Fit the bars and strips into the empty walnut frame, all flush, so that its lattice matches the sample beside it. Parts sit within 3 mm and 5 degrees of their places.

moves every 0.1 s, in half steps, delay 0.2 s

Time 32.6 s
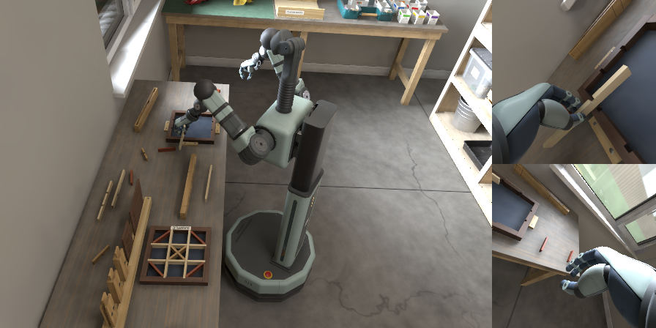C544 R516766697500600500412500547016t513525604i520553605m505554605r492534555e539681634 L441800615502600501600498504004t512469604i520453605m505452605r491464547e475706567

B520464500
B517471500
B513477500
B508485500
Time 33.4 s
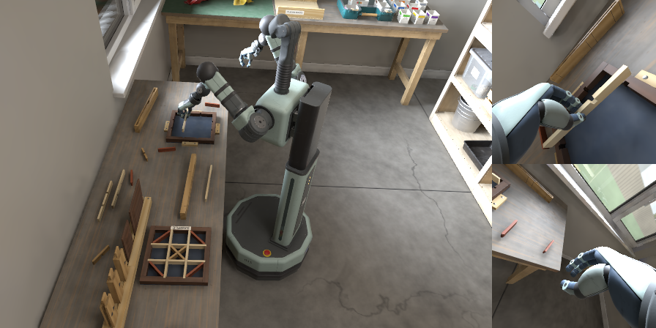C544 R515766727500600500412500547016t513525604i520553605m505554605r492534555e538680664 L441800645502600501600498504004t512469604i520453605m505452605r491464547e474706597

hold
Lt503487496
hold
hold
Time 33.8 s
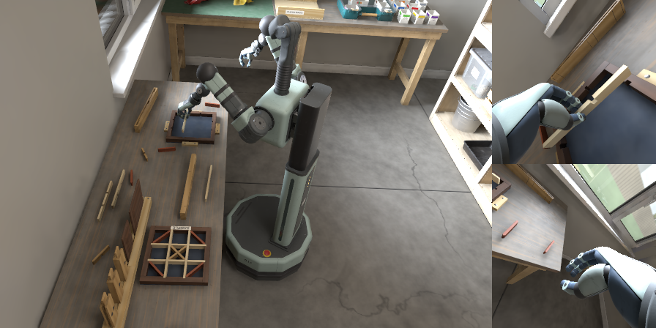C544 R515765726500600500412500547016t513525604i520553605m505554605r492534555e538681664 L441800644502600501600498504004t512469604i520453605m505452605r491464547e474706597

hold
L499508492
L501518489499498498500
L502524487
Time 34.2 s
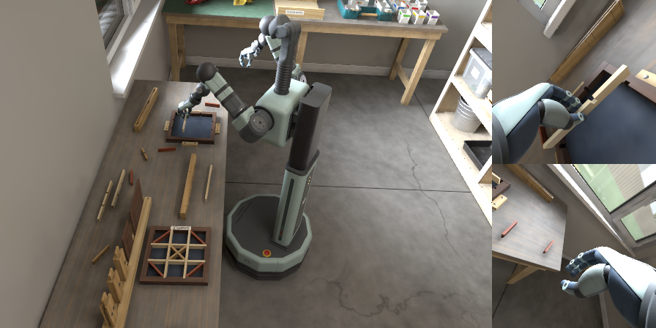C544 R515765727500600500412500547016t513525604i520553605m505554605r492534555e538681664 L441800644502600501600498504004t513469605i520453605m505452605r491464547e474706597

L500520487501498497500
L501512491
hold
hold
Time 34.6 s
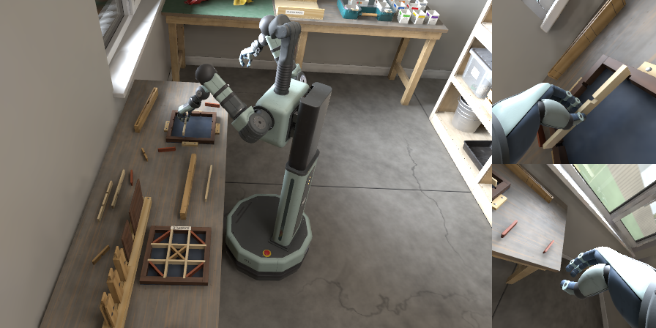C544 R515766727500600500412500547016t513525604i520553605m505554605r492534555e538681665 L441805642504600501600496505004t513469605i520453605m505452605r491464547e472709597

hold
L500500500498500501500
L498502501496500499500
L499504498496500499500
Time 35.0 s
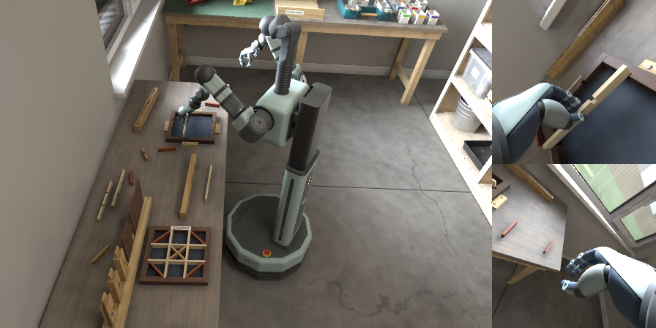C544 R515765727500600500412500547016t513525604i520553605m505554605r492534555e538681665 L441805642504600501600496505004t513469605i520453605m505452605r491464547e472709597

L499504498
L499504498
L499502498500498500500
hold
